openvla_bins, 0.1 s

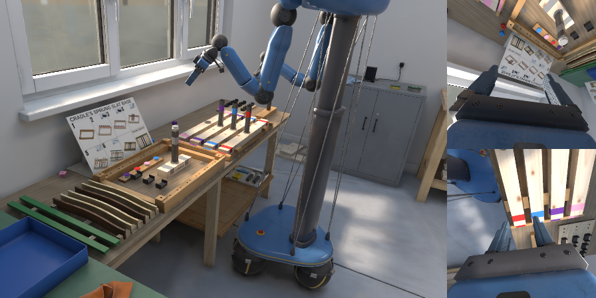R 230 -347 2142, -12 90 41, -88 -29 38, 47. L -159 -331 1641, -63 69 35, -5 41 -91, 94. Base. Camera 790, 7 -91 -41

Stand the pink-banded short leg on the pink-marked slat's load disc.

135 119 148 128 128 128 126 128 128 128 128 128 128 255 128 128 128
